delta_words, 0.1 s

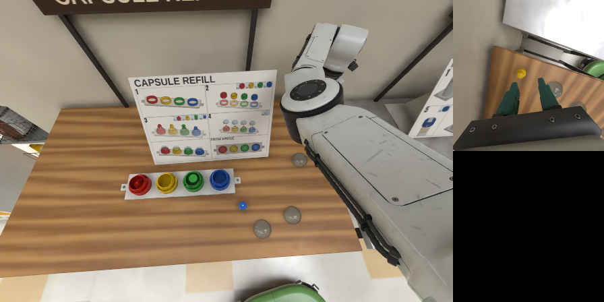R 332 517 491, 0 100 0, 53 0 -85, 40. Base. Head -15 62. Camera 608, 0 88 47, 100 0 0

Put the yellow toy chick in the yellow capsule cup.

R right 0 B517500500 E500499
